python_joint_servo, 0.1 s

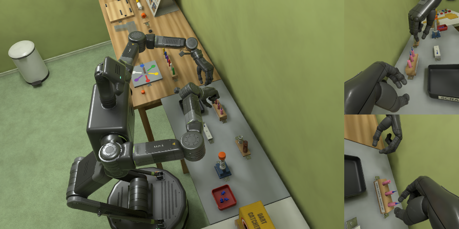R joints 97 2 -90 95 -128 67 -138, 474 163 126, 27 -10 -96, 57 81 8, 5, tips 15 32 124, 16 61 126, 7 43 74, -10 41 66, -21 39 59. L joints 71 80 -75 88 139 -58 -50, 452 368 78, -11 -41 -91, -72 66 -22, 20, tips 15 -30 124, 24 -65 126, 6 -64 125, -10 -40 66, -21 -39 60. Torso joints 229. Base. Camera 416 -1013 1466, -8 64 -76, 99 -3 -14
right.servo_j([1.693, 0.042, -1.577, 1.666, -2.237, 1.174, -2.413])
right.gripper.move(0.005)
right.move_thumb(0.015, 0.032, 0.124)
right.move_index(0.016, 0.061, 0.126)
right.move_middle(0.007, 0.043, 0.074)
right.move_ring(-0.010, 0.041, 0.066)
right.move_little(-0.021, 0.039, 0.059)
left.servo_j([1.242, 1.403, -1.307, 1.539, 2.422, -1.012, -0.877])
left.gripper.move(0.020)
left.move_thumb(0.015, -0.030, 0.124)
left.move_index(0.024, -0.065, 0.126)
left.move_middle(0.006, -0.064, 0.125)
left.move_ring(-0.010, -0.040, 0.066)
left.move_little(-0.021, -0.039, 0.060)
torso.move(0.229)
base.move(0.000, 0.000, 0.000)

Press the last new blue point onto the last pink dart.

right.servo_j([1.665, 0.146, -1.589, 1.872, -2.295, 1.237, -2.326])
right.move_ring(-0.010, 0.041, 0.065)
left.servo_j([1.241, 1.401, -1.307, 1.537, 2.423, -1.012, -0.880])
left.move_thumb(0.014, -0.030, 0.124)
